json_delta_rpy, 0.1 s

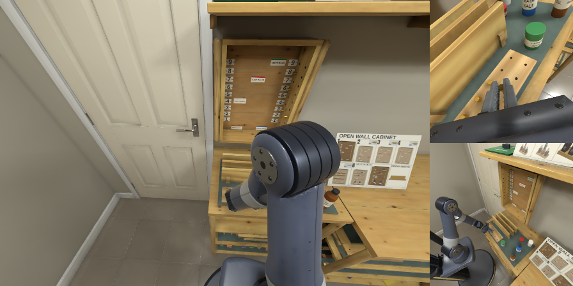R 423 79 931, 60 -41 -69, -53 -85 4, 10. Base. Camera 23 176 1563, 73 20 -65, 26 -97 0

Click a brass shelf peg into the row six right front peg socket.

{"arm": {"position": {"x": 7.0, "y": -2.1, "z": 24.3}, "rotation": {"roll": -4.9, "pitch": 0.6, "yaw": 1.6}, "grip": 0.00}}
